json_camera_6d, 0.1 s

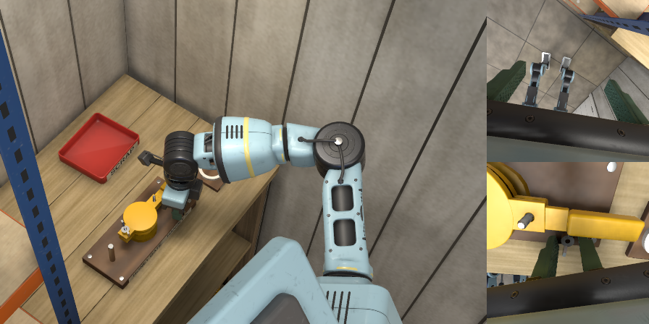R -140 102 1566, -9 56 82, 25 -78 57, 28. L -223 387 1120, -8 57 82, 21 -79 57, 110. Base. Camera 2231, 8 -57 -82
{"right": {"position": [-0.140, 0.102, 1.566], "rotation": [-0.964, -0.257, 0.072, 0.251, -0.785, 0.567], "gripper": 0.028}, "left": {"position": [-0.223, 0.387, 1.120], "rotation": [-0.973, -0.224, 0.055, 0.215, -0.793, 0.570], "gripper": 0.110}, "base": [0.000, 0.000, 0.000]}

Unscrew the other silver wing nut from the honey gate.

{"right": {"position": [-0.138, 0.085, 1.541], "rotation": [-0.964, -0.257, 0.071, 0.251, -0.785, 0.567], "gripper": 0.028}, "left": {"position": [-0.223, 0.387, 1.120], "rotation": [-0.973, -0.224, 0.055, 0.215, -0.793, 0.570], "gripper": 0.110}, "base": [0.000, 0.000, 0.000]}
